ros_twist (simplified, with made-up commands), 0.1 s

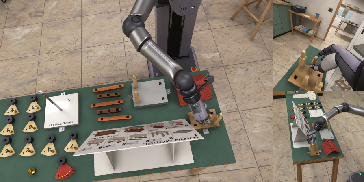R 675 -28 115, 3 51 -86, 100 -5 1, 15, tips 13 20 105, 13 59 106, 5 36 62, -9 34 55. Base. Camera 930 -272 958, -44 -3 -90, 11 99 -9

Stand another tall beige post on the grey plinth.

twist: {linear: {x: 0.001, y: 0.002, z: -0.003}, angular: {x: 0.00, y: 0.00, z: 0.00}}
gripper: {position: 0.015}
thumb: {thumb_x: 0.000, thumb_y: 0.000, thumb_z: 0.000}
index: {index_x: 0.000, index_y: 0.000, index_z: 0.000}
middle: {middle_x: 0.000, middle_y: 0.000, middle_z: 0.000}
ring: {ring_x: 0.000, ring_y: 0.000, ring_z: 0.000}
cmd_vel: {linear: {x: 0.000, y: 0.000}, angular: {z: 0.00}}
